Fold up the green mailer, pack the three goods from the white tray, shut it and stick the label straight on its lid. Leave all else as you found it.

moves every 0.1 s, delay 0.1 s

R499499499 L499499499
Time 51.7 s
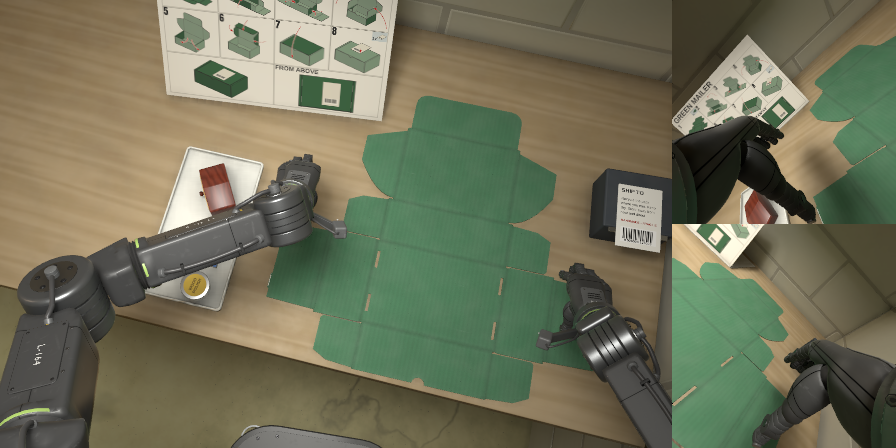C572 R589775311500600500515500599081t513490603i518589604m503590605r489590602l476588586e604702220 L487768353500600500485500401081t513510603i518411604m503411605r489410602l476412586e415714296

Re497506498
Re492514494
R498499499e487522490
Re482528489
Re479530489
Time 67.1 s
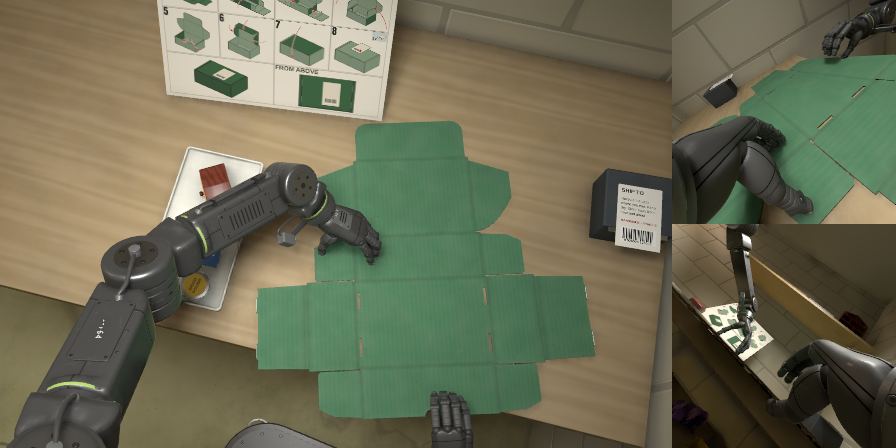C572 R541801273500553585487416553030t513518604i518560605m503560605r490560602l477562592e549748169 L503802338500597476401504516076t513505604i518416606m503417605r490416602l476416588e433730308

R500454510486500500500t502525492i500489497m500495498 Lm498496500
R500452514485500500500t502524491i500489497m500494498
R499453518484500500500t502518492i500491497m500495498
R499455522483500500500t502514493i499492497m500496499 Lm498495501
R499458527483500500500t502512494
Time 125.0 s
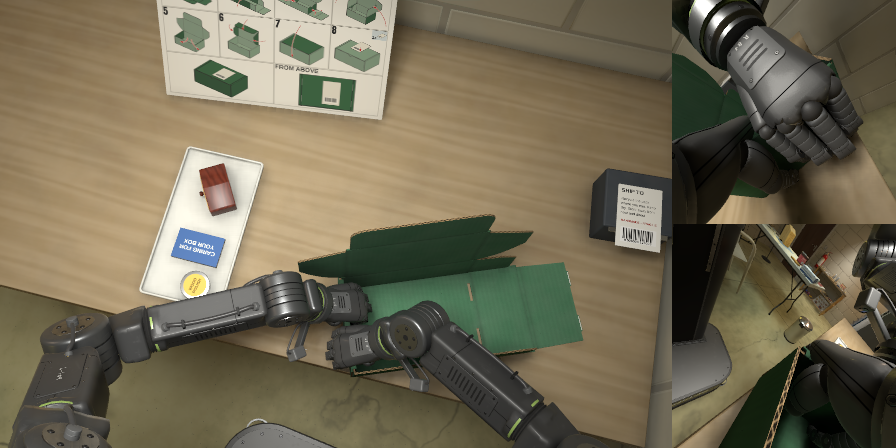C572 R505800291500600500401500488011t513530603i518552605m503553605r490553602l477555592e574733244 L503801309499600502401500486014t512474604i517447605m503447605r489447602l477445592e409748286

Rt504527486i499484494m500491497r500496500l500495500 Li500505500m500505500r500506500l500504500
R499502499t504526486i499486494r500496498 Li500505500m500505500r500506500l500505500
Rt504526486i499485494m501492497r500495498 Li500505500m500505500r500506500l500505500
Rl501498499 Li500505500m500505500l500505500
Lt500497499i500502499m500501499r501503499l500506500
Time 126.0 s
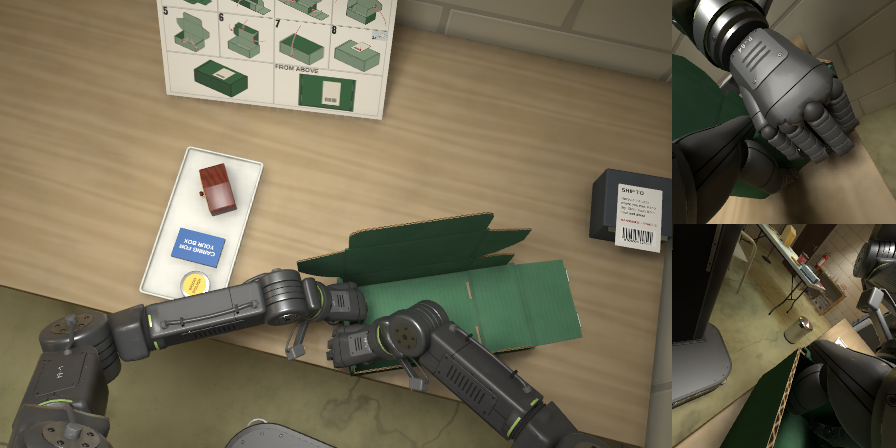C572 R505800291499600500401500488004t513533603i516549604m504550604r489550602l477550591e574733244 L503801309500600501401500487004t513472604i517456605m504456605r489456603l476456592e409748286

R497502502499503500500 L497501503499502500500
R490502507499508500500 L493501509500507500500l502503499
R483502513499513500500l500499500 L490500514500511500500
R480502517500515500500 L488500518500514499500
R479502518500516500500 L488500518499515499500
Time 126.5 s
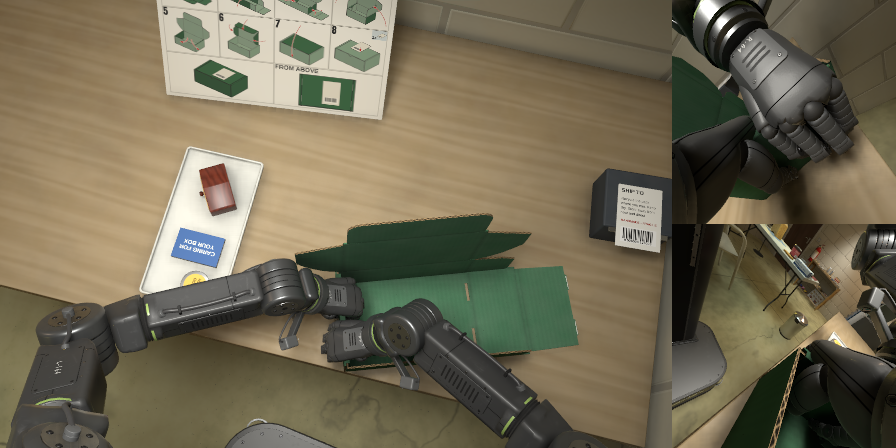C572 R502800294499600500400499496004t513532603i516548604m504549604r489550602l477551591e572734245 L501801312500600501400500496003t513472604i518456605m503456605r489456603l477457592e408746289

R480502518500516500500 L490500518499515500500
R481502518499517500500 L491500517500514500500
R482502518499517500500 L491500517500514500500
R483502518499516500500e486503510 L492500517500515500500
R484502518500516500500 L492500517499515500500
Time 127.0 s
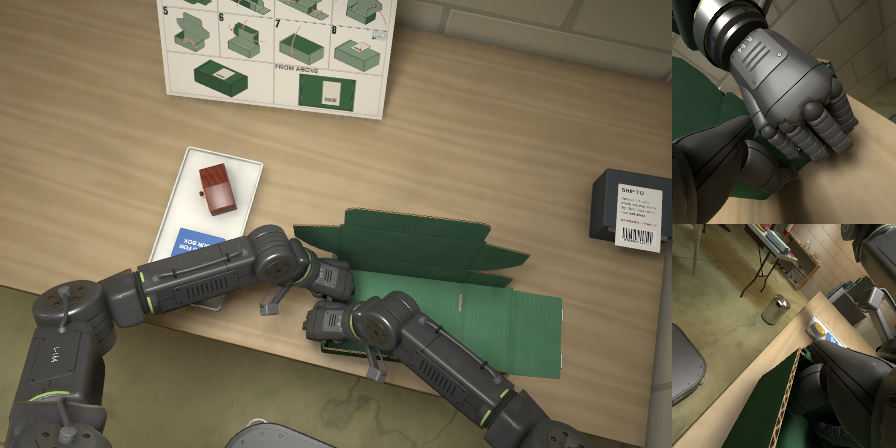C572 R493800302500600500402500519004t513532603i516548604m504549604r489550602l476551592e567736248 L497801320500600501402500518003t513472604i518456605m503456605r489456603l477457592e409740295

R485502519500516500500 L493500517499515500500
R485502519500516500500 L494501516499514500500i499517492m501509496
R486502519499516500500 L495501516500514500500
R486502518499517500500 L495500515500515500500
R487502518500517500500 L495501515500515500500
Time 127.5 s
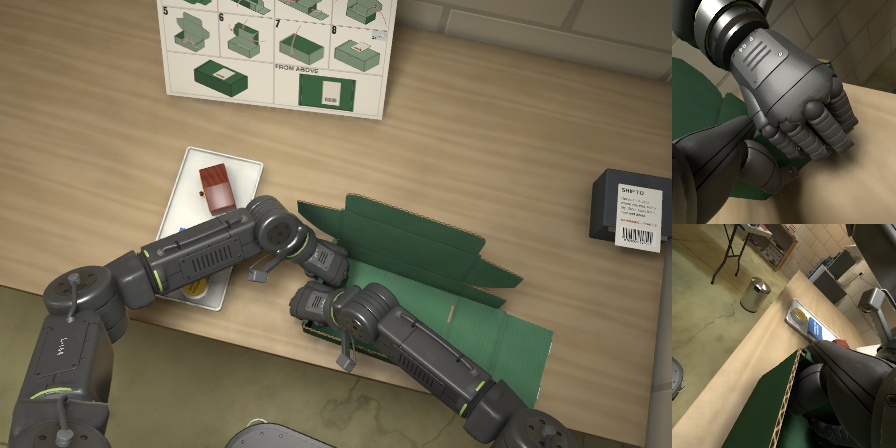C572 R487800310500600500408500540004t513532603i516548604m504549604r489550602l476551592e561738252 L494801327500600500408500540003t513472604i516456605m504456605r489457603l477457592e413738300

R488502519500516501500 L496501514500515500500
R491502515500513501500 L497502512500512501500
R495502509 L499505507
R498502503500505500500 L499508503
L500511500
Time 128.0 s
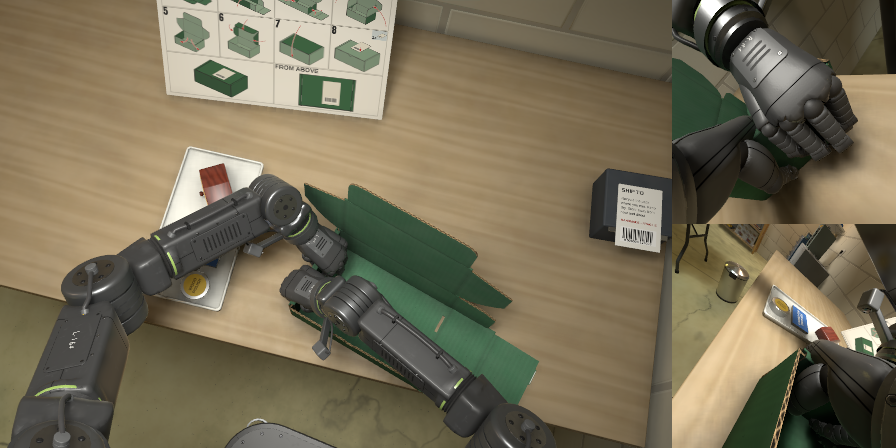C572 R483800316500600501417500555004t513532603i516548604m504549604r489550602l476551592e554740254 L493801332500600500417500556003t513472604i516456605m505456605r489457603l477457592e420736303

Rt502514494i501493498m500496499r501498499l500499500 L499512500
Rt501500500i500500501m500499500r500499500l500499500
Rt500499500i500501500m500501500r500501500l500501500
Rt500499500i499502500m500502500r500502500l500502500
Rt501499499i499502499m500503499r500503500
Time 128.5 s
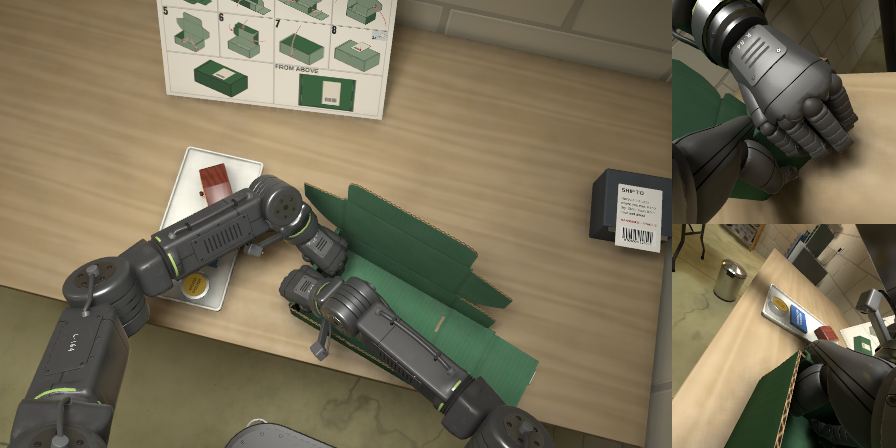C572 R483800316500600501418500557007t512530603i516549605m504550605r489551602l476552592e554740254 L493802332501600501417500556003t513472604i516456605m505456605r489457603l477458592e421736303

Rt501498500i500503500m500503500r500503500l500503500
Rt501493500i500506500m500505500r500505500l501507500
Rt501492501i501505501m500504501
Rt500494501i501504501m500504501r500503500
Rt500497501i501502501
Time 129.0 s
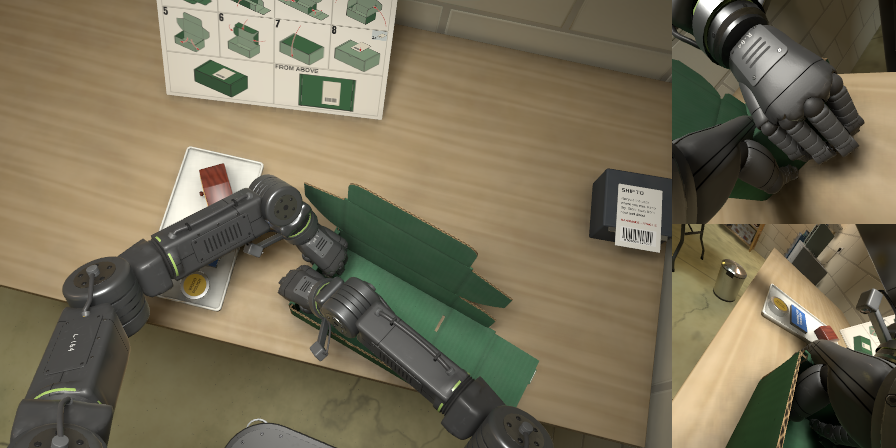C572 R483800316500600501418500557020t513523603i516555605m504556605r489557602l476559592e554740254 L493802332501600501417500556003t513472604i516456605m505456605r489457603l477458592e421736303

R501490500i501502500
R501469500
R502449498
R503438493
R504448490
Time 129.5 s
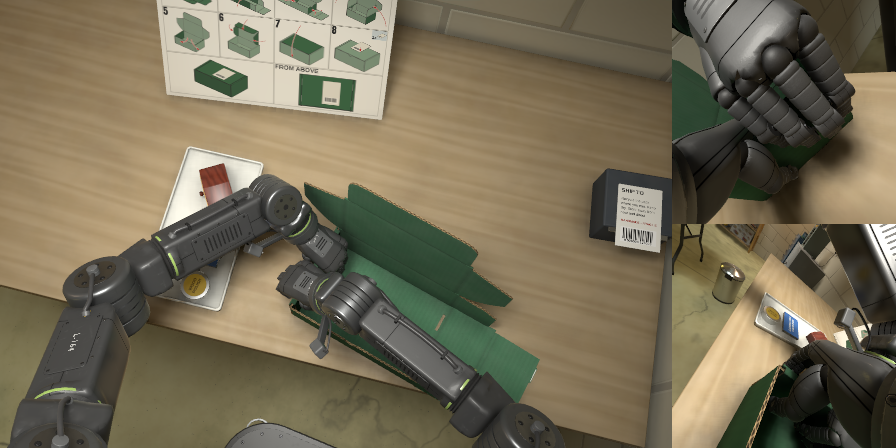C572 R483789316500600501418500557024t513521604i518558605m504558605r489558602l477560592e557738254 L493802332501600501417500556003t513472604i516456605m505456605r489457602l477458592e421736303

R503468492
hold
hold
hold
hold
R515500486500499501500t500494500i500506500m500506500r500507500l500507500e518497488
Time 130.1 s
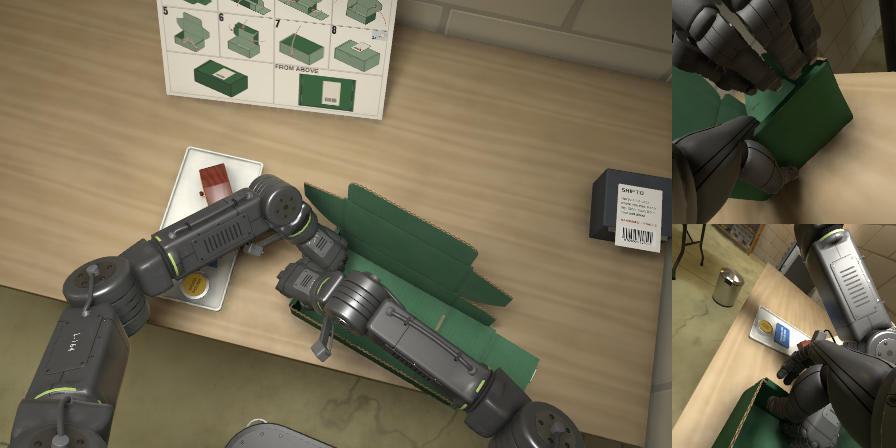C572 R484778313500600501418500557024t513521604i518558605m504558605r489558602l477560592e562734255 L493802332501600501417500556003t513472604i516456605m505456605r489457602l477458592e421736303

R530499472501499502500t500488500i500512500m500512500r500511500l501510500
R542500460502499504500t500488500i500512500m500512500r500511500l500511500
R546500456503499505500r500508500
R546500456504499507500l500504500
R546500456505498509500
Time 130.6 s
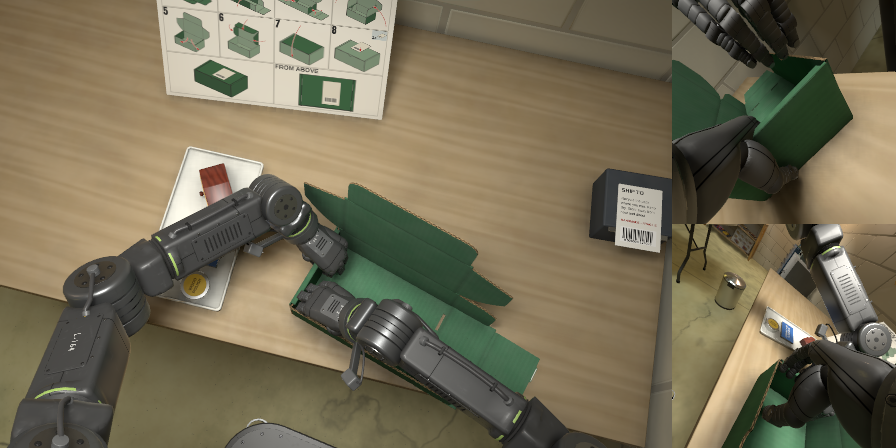C572 R493778304497600503417496556046t513510604i518569605m504569605r489568602l477570592e575733243 L493802332501600501417500556003t513472604i516456605m505456605r489457602l477458592e421736303

R546501455506498511500
R544502457507498512500
R531502470
R516501485
R505501497
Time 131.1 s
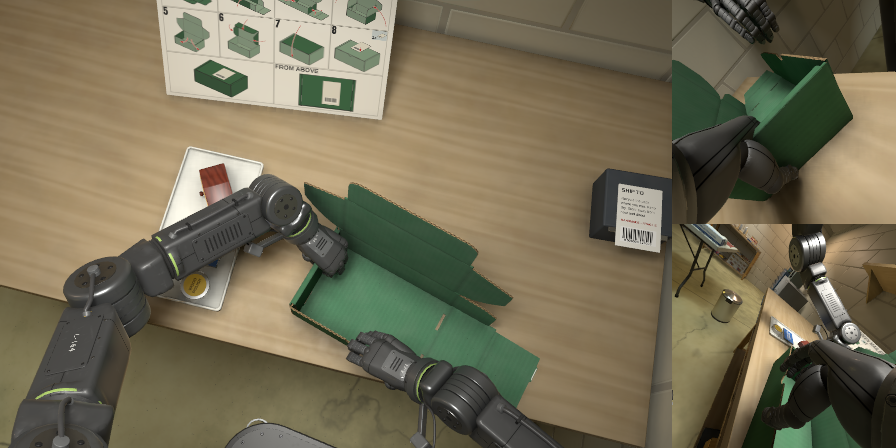C572 R513778284482598512418478553050t513508604i518571605m504571605r489571602l477573592e592725217 L493802332501600501417500556003t513472604i516456605m505456605r489457602l477458591e421736303

hold
hold
hold
hold
R499500501500499501500e497507495
Re491517487
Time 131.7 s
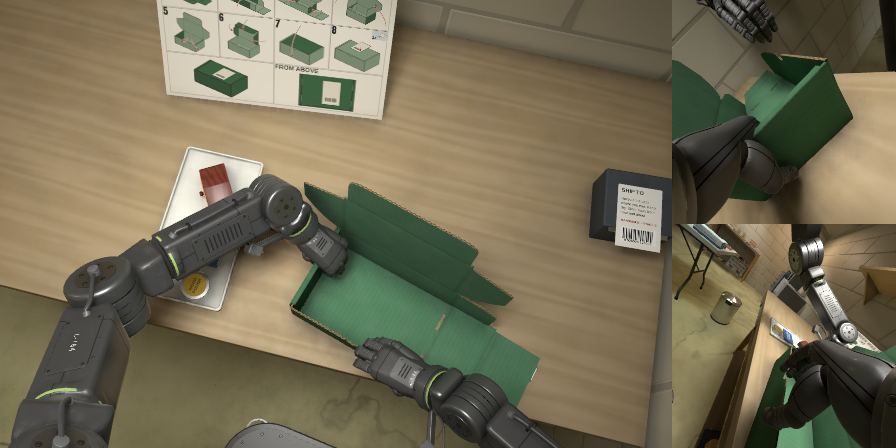C572 R515778283481597512418478553050t513508604i518571605m504571605r489571602l477573592e592724216 L493802332501600501417500556003t513472604i516456605m505456605r489457602l477458591e421736303

Re484527480
Re479532477
Re474534476
Re470536477
Re464537477
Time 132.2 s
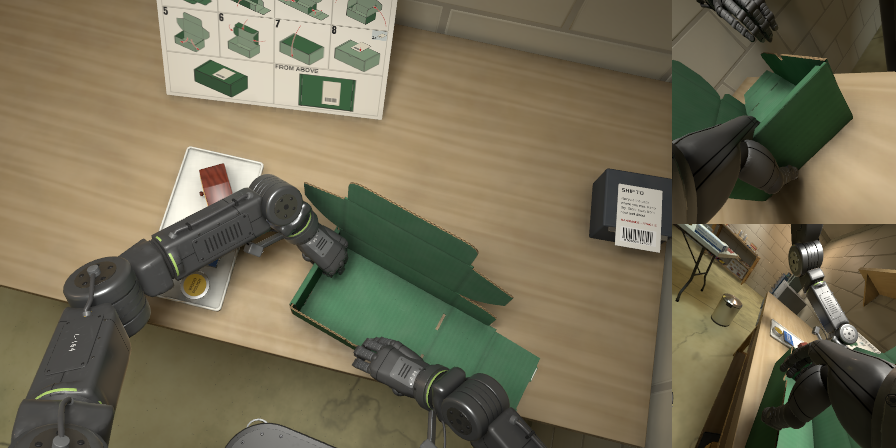C572 R514778283480597512418477552050t513508604i518571605m504571605r489571602l477573592e586734209 L493802332501600501417500556003t513472604i516456605m505456605r489457602l477458591e421736303

Re459537479
Re458533482
R500501501
R500501501e483511494
hold
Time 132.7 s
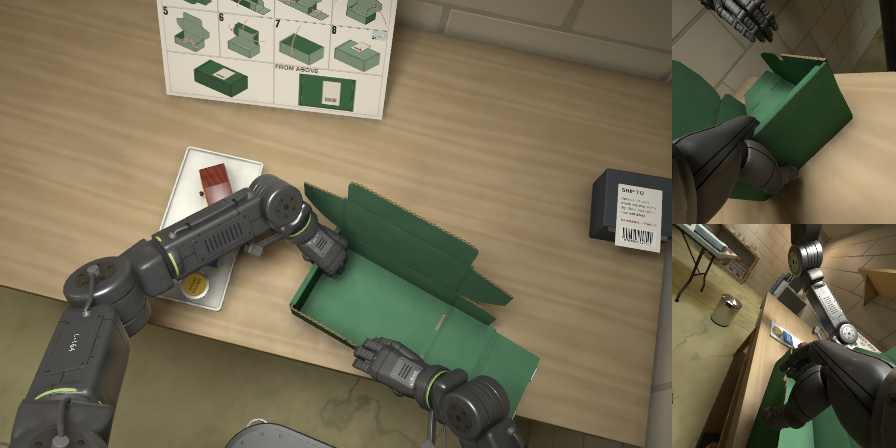C572 R514778283480597512418476552050t513508604i518571605m504571605r489571602l477573592e571748200 L493802332501600501417500556003t513472604i516456605m505456605r489457602l477458591e421736303

hold
hold
R515501487503499504500
R531503472505498508500
R544504461507498511500
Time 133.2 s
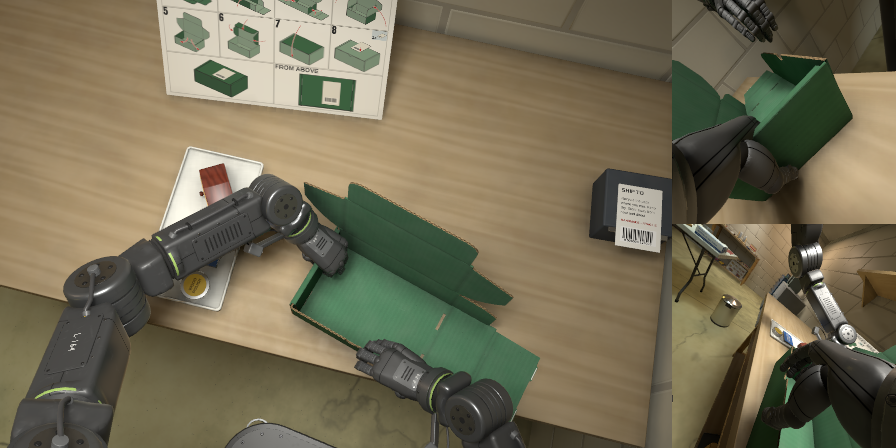C572 R517778281478597513418474551050t513508604i518571605m504571605r489571602l477573592e570748198 L493802332501600501417500556003t513472604i516456605m505456605r489457602l477458591e421736303

R548504458507498511500e522463447
R549503459506499509500e515465452
R548503460504499507500
R547502461503499505500
R545502463502499503500
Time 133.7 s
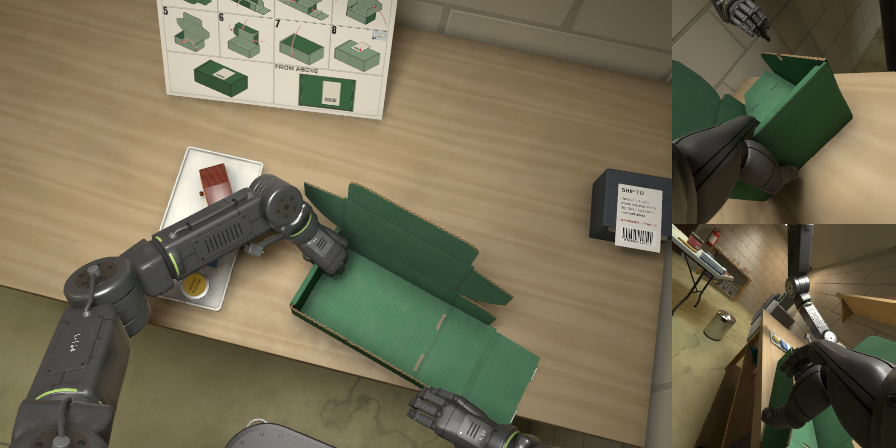C572 R536779264464591521422459546050t513508604i518571605m504571605r489571602l477573592e578734177 L493802332501600501417500556003t513472604i516456605m505456605r489457602l477458591e421736303

R532502474
R517501487500500501500
hold
hold
hold
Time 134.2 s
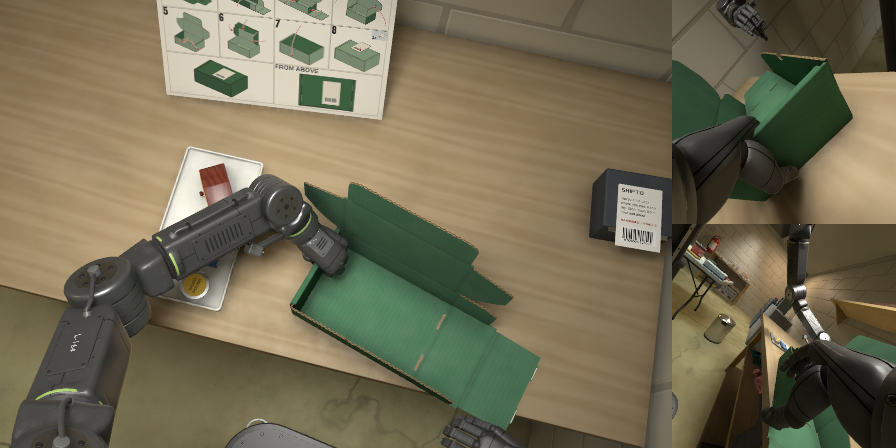C572 R547780255462590523423456546050t513508604i518571605m504571605r489571602l477573592e579727168 L493802332501600501417500556003t513472604i516456605m505456605r489457602l477458591e421736303

R491519508
R484537514
R480546518
R482540516
R489525514
